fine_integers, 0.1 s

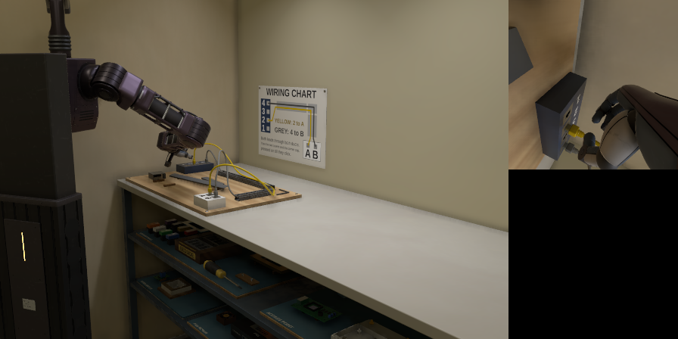R 596 -152 926, 74 -50 -45, 56 83 0, 8, tips 14 25 90, 15 54 91, 6 36 62, -9 34 55, -18 34 49. Base. Camera -1242 -1100 1287, 92 33 -20, 34 -94 0
59627,-15154,92627,5979,19668,-3707,761,1430,2495,9020,1474,5407,9131,560,3624,6236,-852,3424,5509,-1825,3352,4932,0,0,0

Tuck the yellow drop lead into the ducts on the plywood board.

56972,-13874,94936,6259,20608,-3486,787,1384,2414,9089,1397,5446,9135,558,3617,6237,-854,3425,5523,-1803,3354,4935,2,14,1
